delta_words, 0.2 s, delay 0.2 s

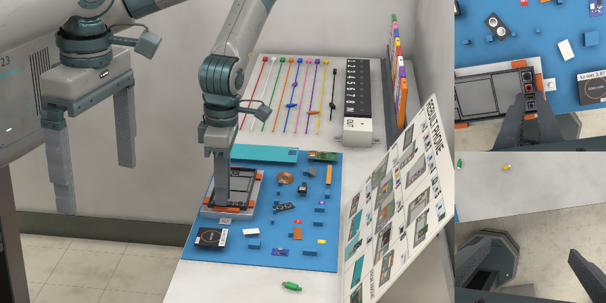R -174 454 846, 0 100 0, -43 0 -90, 128. L -15 729 1283, 0 100 0, -16 0 -99, 18. Base. Camera 768, 0 44 90, 100 1 0

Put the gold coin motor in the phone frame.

R right 0 L right 20 up 7 away 10 cw 9 B500500500
